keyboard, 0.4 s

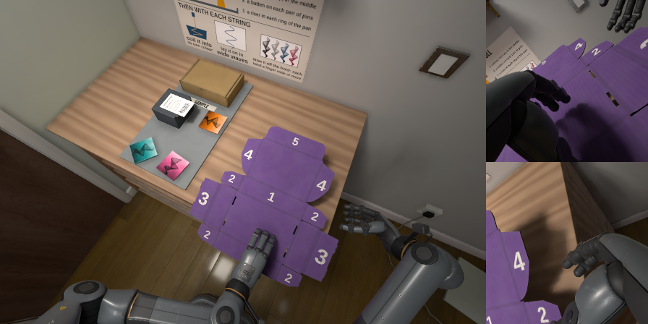R 286 678 152, -88 38 30, 48 60 65, 77, tips 17 0 123, 28 93 125, 6 93 125, -17 93 121. L 38 761 70, 24 84 48, -38 54 -75, 91, tips 16 7 123, 28 -100 125, 6 -100 125, -17 -100 121. Base. Camera 1636, -3 89 45, 100 3 0

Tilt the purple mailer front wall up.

R> a3 r7 w34 k1 e4 j14 z2 middle 0 1 0 ring 0 1 0 L> f1 i1 l1 x1 thumb 1 0 1
